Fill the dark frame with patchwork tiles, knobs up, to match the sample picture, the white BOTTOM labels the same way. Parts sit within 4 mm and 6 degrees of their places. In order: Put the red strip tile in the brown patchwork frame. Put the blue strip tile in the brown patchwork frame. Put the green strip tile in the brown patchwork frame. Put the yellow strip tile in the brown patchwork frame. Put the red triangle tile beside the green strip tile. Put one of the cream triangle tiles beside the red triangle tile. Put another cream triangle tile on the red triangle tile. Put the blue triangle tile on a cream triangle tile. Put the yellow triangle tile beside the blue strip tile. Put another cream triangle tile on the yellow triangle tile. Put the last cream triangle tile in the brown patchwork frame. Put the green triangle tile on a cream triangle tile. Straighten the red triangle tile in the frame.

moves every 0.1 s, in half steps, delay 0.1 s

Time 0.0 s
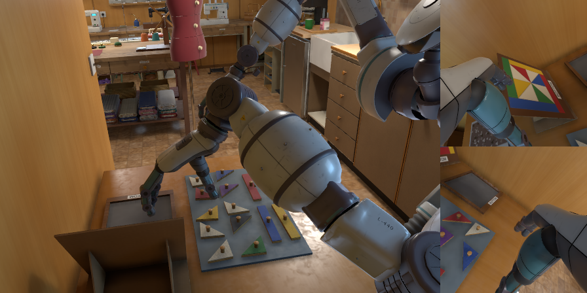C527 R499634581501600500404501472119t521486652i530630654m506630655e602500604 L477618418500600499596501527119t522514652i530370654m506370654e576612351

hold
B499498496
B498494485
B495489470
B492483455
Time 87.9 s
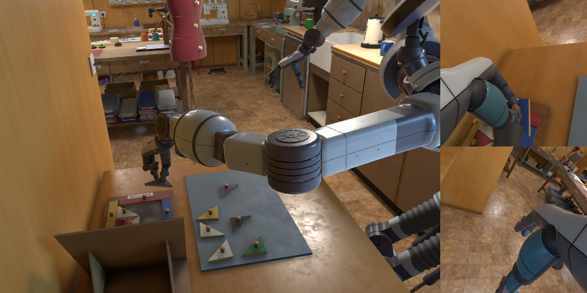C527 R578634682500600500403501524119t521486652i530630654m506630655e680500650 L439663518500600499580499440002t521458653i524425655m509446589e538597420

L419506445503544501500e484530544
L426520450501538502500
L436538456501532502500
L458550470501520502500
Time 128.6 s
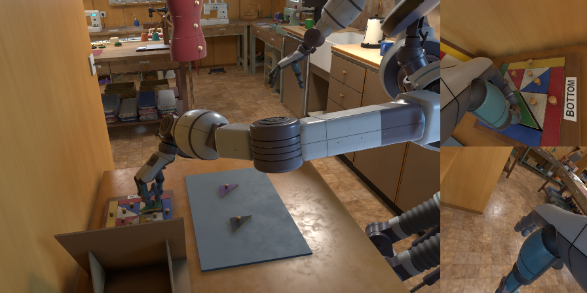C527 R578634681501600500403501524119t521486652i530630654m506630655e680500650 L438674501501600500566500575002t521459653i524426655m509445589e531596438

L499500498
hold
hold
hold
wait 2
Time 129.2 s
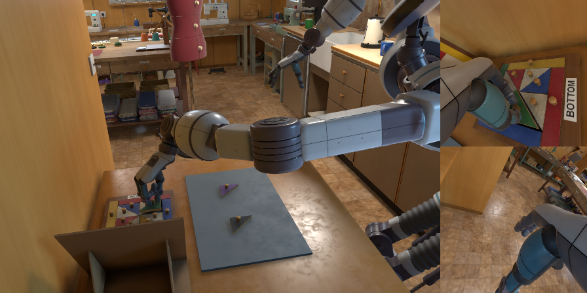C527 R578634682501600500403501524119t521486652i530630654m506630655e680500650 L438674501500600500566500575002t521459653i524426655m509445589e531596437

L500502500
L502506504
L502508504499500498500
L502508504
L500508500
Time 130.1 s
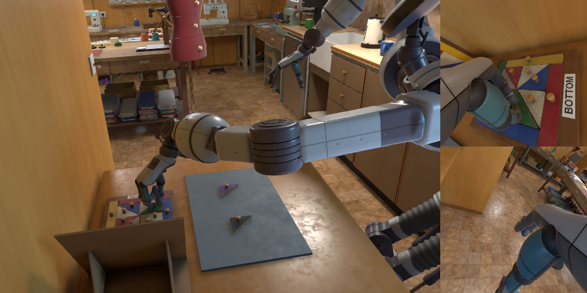C527 R578634682501600500403501524119t521486652i530630654m506630655e680500650 L439677502501600500566500575002t521459653i524426655m509445588e531597438

L500508500
L502508499
L502508499
L500506500e499496503
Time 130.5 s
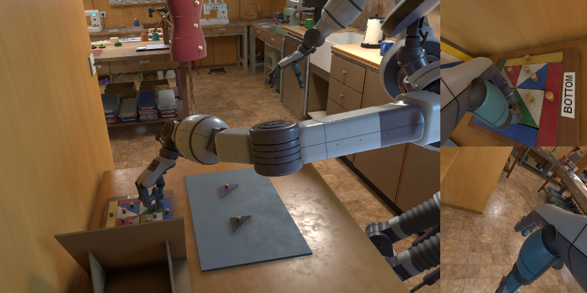C527 R578634682501600500403501524119t521486652i530630654m506630655e680500650 L439679502501600500566500575002t522459654i524426655m509445588e531599439

L500500500
hold
hold
hold
hold
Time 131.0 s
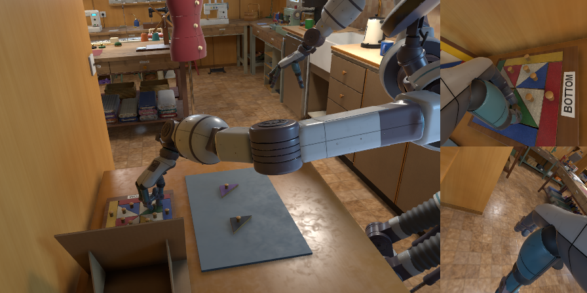C527 R578634682501600500403501524119t521486652i530630654m506630655e680500650 L439679502501600499566500575002t522459654i524426655m509445588e531598439

hold
L500498500i500501500
Lt500499500
L500496500t500501500i500500499
Li500499500
L498496501t500501500
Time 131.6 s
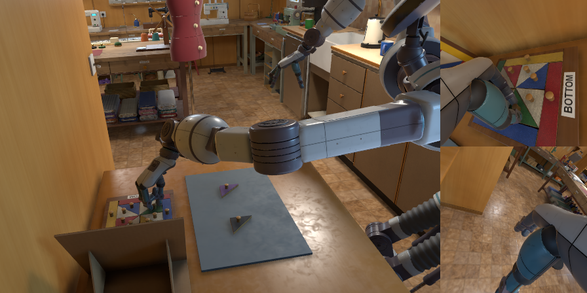C527 R578634682501600500403501524119t521486652i530630654m506630655e680500650 L439679502501600499566500575003t522459654i524426655m509445588e531598439

L500494500t500501500i500498500
L500482500501500502500t500503500i499497500
L500466500t500506500i499495500m500500501
L501438497t500504500m500500503
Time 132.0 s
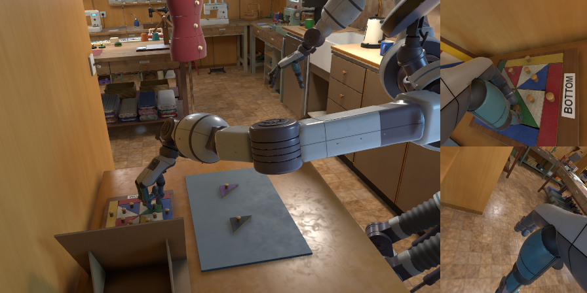C527 R578634682501600500403501524119t521486652i530630654m506630655e680500650 L438676502500600500566500575007t521462654i524423655m509445588e531596438

L506414495i500497500
L515396486500508500500m500500503
L526390476500518500500i500499500e521448438
L542406454500532500500e538448403
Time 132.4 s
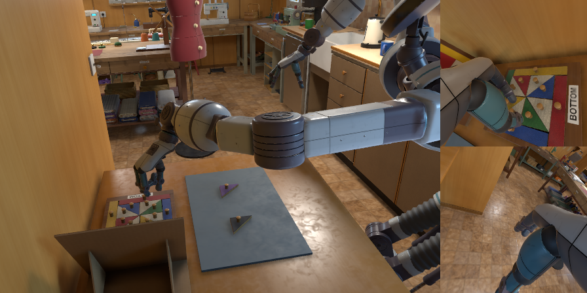C527 R578634682501600500403501524119t521486652i530630654m506630655e680500650 L440658500500600500569500573012t521465654i523420655m509445592e534588430

L559432439500546500500m500500501e555464377
L571466427501556497500e570482362
L574490425501558497500e580498364
L574502425502560499500e589508369
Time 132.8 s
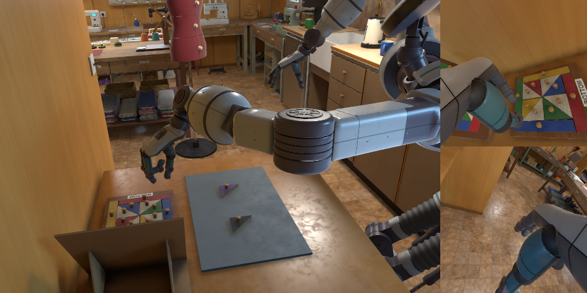C527 R579634682500600500403500524119t521486652i530630654m506630655e680500651 L453646488499600499589501546012t521465654i523419655m509445593e547582404

L573504428502558499500e597508376
L568504435501552497500
L555498445504544498500
L544506458503530496500
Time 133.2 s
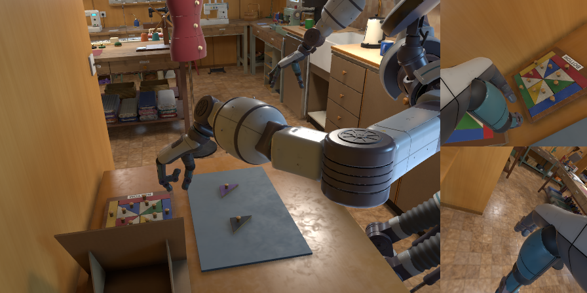C527 R578634682500600500403500524119t521486652i530630654m506630655e680500651 L467646474499600499600501509012t521465654i523419655m509445593e565584382

L530502470502518499500
L516502483
hold
L500500500501500497500
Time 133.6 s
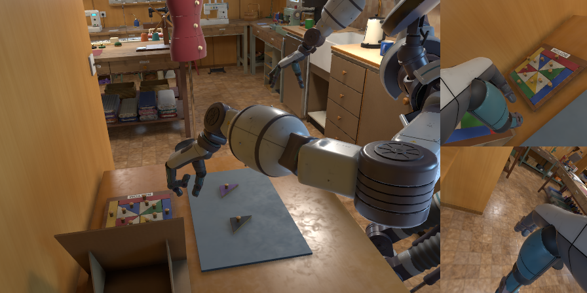C527 R578634682500600500403501524119t521486652i530630654m506630655e680500651 L472646468499600500600501498012t521465654i523419655m509445593e571585377

hold
hold
hold
hold
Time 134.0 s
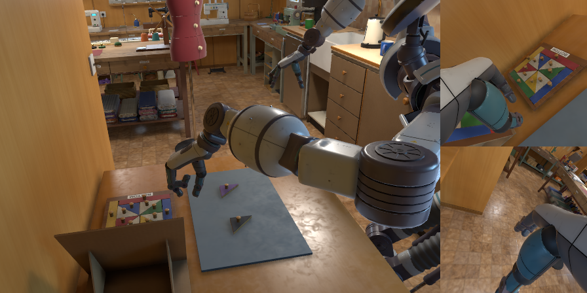C527 R578634682501600500403501524119t521486652i530630654m506630655e679500651 L472646468500600500600500498012t521465654i523419655m509445593e571585377

L501500502
hold
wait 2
L484502504500492500500
L462504510500484500500
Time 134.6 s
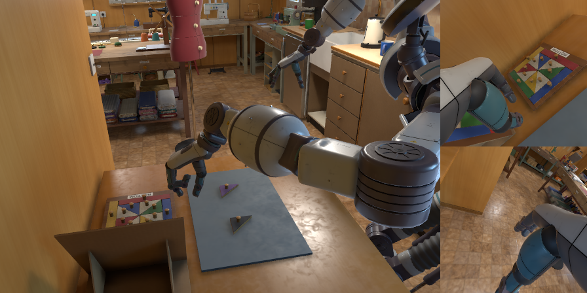C527 R578634682501600500403501524119t521486652i530630654m506630655e679500651 L473646469500600500600500498012t521465654i523419655m509445593e570585377

L439510517500472500500e446492549
L421516521498460501500
L404524528498450501500
L394534530498444501500e409508608
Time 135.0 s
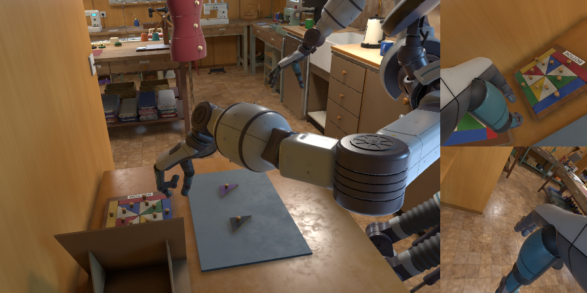C527 R579634682501600500403501524119t521486652i530630654m506630655e679500650 L461648471500600500599500516012t521465654i523419655m509445593e561585386

L388546531498440501500e408512624
L386548530496440502500e415516634
L386548532497440504500e419524648
L392554529497442504500e427534657
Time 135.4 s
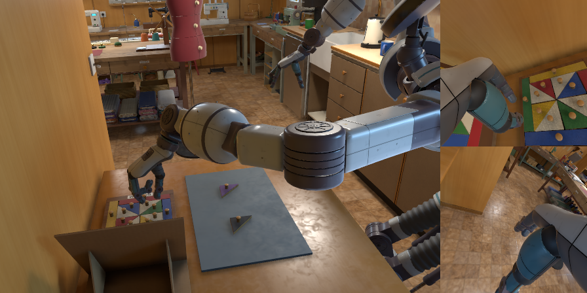C527 R578634682501600500403501524119t521486652i530630654m506630655e679500650 L436657478501600501581498559012t521465654i523419655m509445593e538588418

L406554527497450504500e443540649
L424550522497460504500e460536634
L451544513497476504500
L471536505
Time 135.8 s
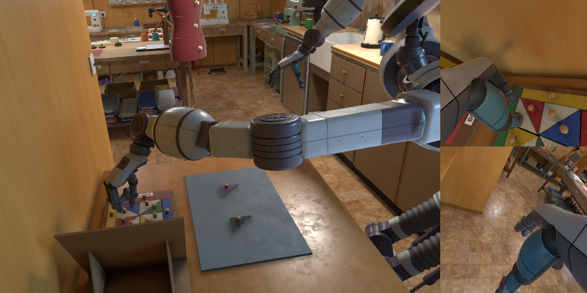C527 R578634682501600500403501524119t521486652i530630654m506630655e679500650 L418668483501600501557499582012t521465654i523419655m509445593e530596445

L488524499
hold
hold
hold
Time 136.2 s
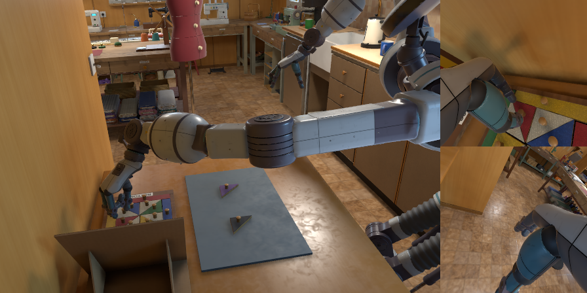C527 R578634681501600500403501524119t521486652i530630654m506630655e680500650 L416672484500600500556500583012t521465654i523419655m509445593e529598447

L500508500
L500516500
L500526500
L498528501
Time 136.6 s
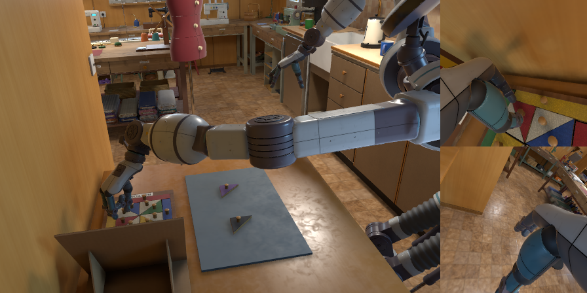C527 R578634682501600500403501524119t521486652i530630654m506630655e680500650 L416674484500600500556500583012t521465654i523419655m509445593e529599448

L498526501
L500518500
hold
hold
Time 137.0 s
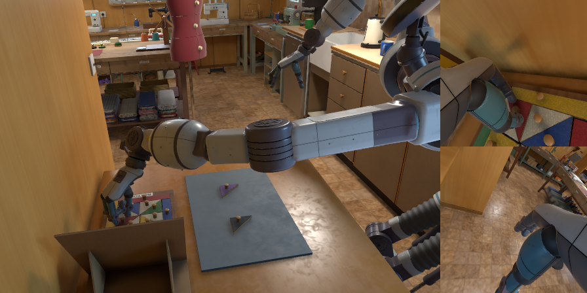C527 R578634682501600500403501524119t521486652i530630654m506630655e680500650 L416678484500600500556500583012t521465654i523419655m509445593e529601449

hold
Lt500495499i500503500
Lt500493499i500505500
Lt500494500
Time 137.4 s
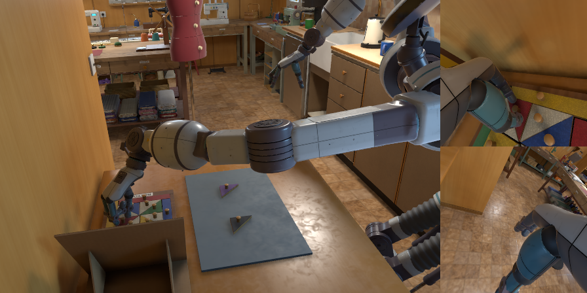C527 R578634682501600500403501524119t521486652i530630654m506630655e680500650 L416678484499600500556500583009t521463653i523421655m509445593e529602448

Lt500496500i501505500
Lt500502500i501505500
Li501505500
Lt500499500i500501500
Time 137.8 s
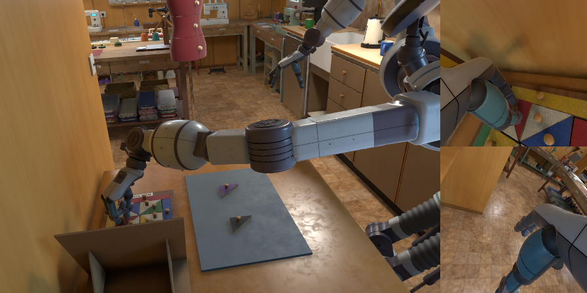C527 R578634682501600500403501524119t521486652i530630654m506630655e680500650 L416678484499600500556500583004t521460653i524426655m509445593e529602448

Lt500496499i500501499m500500498
Lm500500497
Lt500496499i500502499m500500497
Lm500500497
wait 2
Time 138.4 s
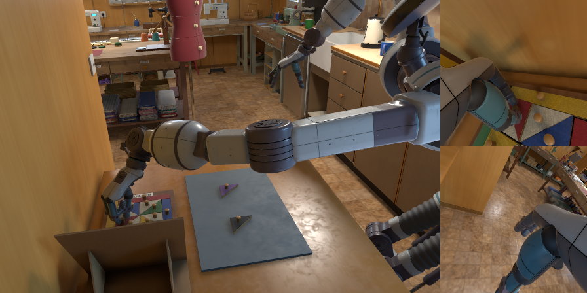C527 R578634682501600500403501524119t521486652i530630654m506630655e680500650 L416678484500600500556500583003t521459653i524427655m509445588e529602448

L501500502
L503500505500498500500
hold
hold
hold
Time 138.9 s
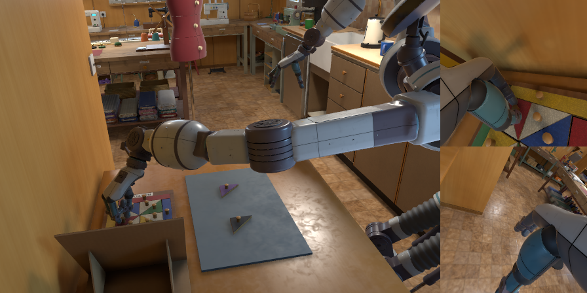C527 R578634682501600500403501524119t521486652i530630654m506630655e680500650 L416678484499600500556500583002t521459653i524427655m509445588e529602449

hold
Lt500499500i500501500
L500498500t501500500i500501500
Lt500501500i500499500
L500496500
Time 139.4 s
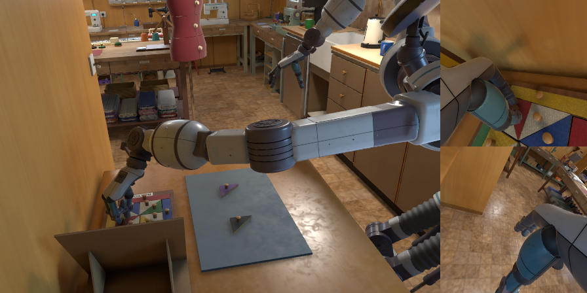C527 R578634682501600500403501524119t521486652i530630654m506630655e680500650 L416678484499600500556500583003t521460653i524426655m509445588e529602449

Lt500501500i500498500
L500494500t500501500
L500484500t500504500i499495500m500500501
L500466500499500498500i499495500m500500502
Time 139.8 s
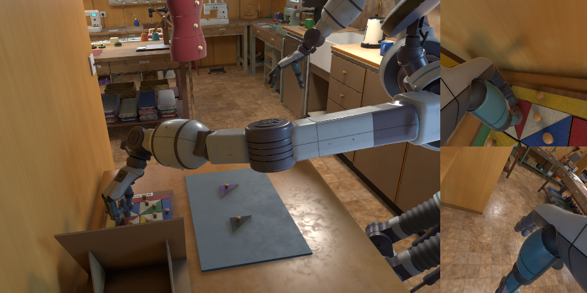C527 R578634682501600500403501524119t521486652i530630654m506630655e680500650 L416677484500600500556500583006t521461653i524424655m509445588e529601448

L502442499t500503500m500500503e497466495
L506420499i500498500e499452485
L515400495500506500500m500500502e508444458
L530394492500512500500m500500502e513442440
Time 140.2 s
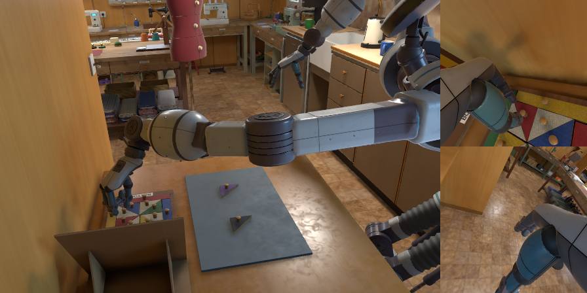C527 R578634682501600500403501524119t521486652i530630654m506630655e680500650 L417664484500600500556500583011t521464653i523420655m509445591e530592444

L555404484502522499500
L579428479501534497500
L598462471501542497500
L608486471501548497500e566486360
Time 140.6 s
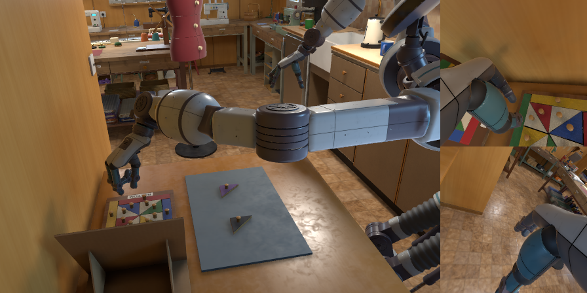C527 R578634682500600500403501524119t521486652i530630654m506630655e680500651 L429647481499600499570501571011t521464653i523419655m509445593e537584421

L614500468501550497500e573494365
L616498469501550497500e580500373
L616502469503550496500e584506382
L613500471503550496500e589502391
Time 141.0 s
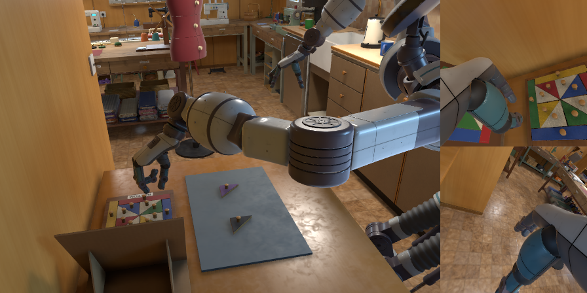C527 R578634682500600500403501524119t521486652i530630654m506630655e680500650 L453646475499600499590502543011t521464653i523419655m509445593e553584395

L600500472503544496500
L585500478503536496500
L565506483501526497500
L546504488501514497500
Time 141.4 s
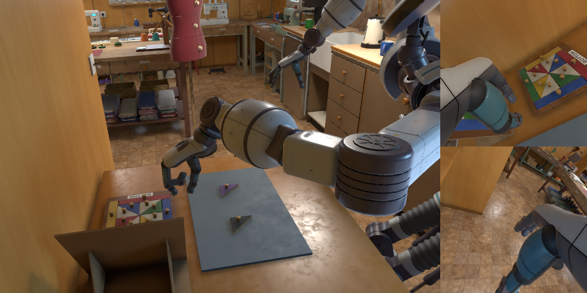C527 R579634681500600500403500524119t521486652i530630654m506630655e680500651 L470646470499600499598501517011t521464653i523419655m509445593e565584382

L524502495501506497500
hold
hold
hold
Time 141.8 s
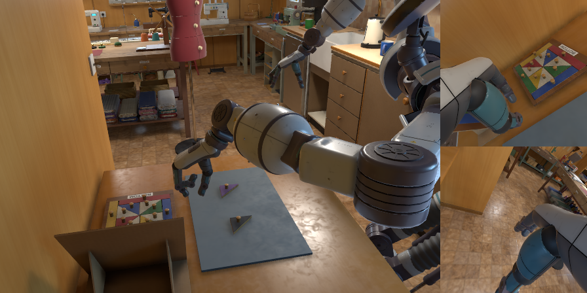C527 R579634682500600500403501524119t521486652i530630654m506630655e680500651 L477646469500600499599500511011t521464653i523419655m509445593e570586377

hold
hold
hold
hold
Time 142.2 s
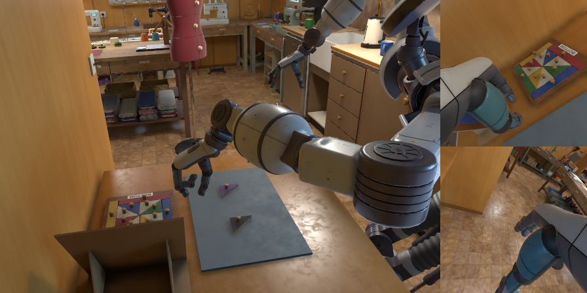C527 R578634682501600500403501524119t521486652i530630654m506630655e680500650 L477646469500600500599500511011t521464653i523419655m509445593e570586377

hold
hold
hold
hold
